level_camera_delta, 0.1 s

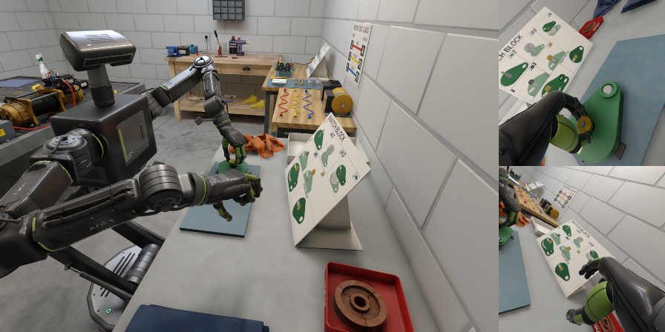R -13 392 500, 37 89 26, 71 -45 55, 70, tips 15 5 125, 24 89 125, 6 89 125, -10 40 66, -21 39 59. L -56 502 914, 0 100 1, -80 -1 61, 26, tips 17 -26 124, 24 -66 125, 6 -67 125, -10 -43 56, -22 -42 51. Base. Camera 575, 1 50 87, 100 -2 0

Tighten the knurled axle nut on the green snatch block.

R500500500500500500501t500500500i500500500m500500500r500500500l500500500 L501500499499527501485t501475491i498510497m500511496r500500500l501500500 B500500500
